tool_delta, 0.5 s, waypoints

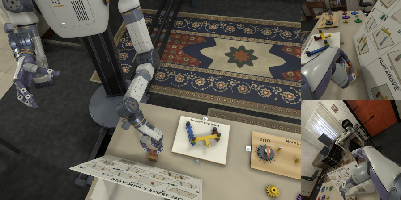R -390 518 437, 86 21 -47, -50 7 -87, 96, tips 15 -12 123, 21 106 124, 4 106 125, -13 107 122, -28 104 102. L -81 896 354, -7 83 -56, -99 0 13, 0, tips 18 -35 106, 19 -54 108, 7 -44 65, -10 -41 58, -21 -41 52. Base. Camera 949, -8 82 57, 99 10 0

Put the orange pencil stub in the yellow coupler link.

R500500500 L515461460502500497501t500497499i500504498m500500499r500500500l500500500
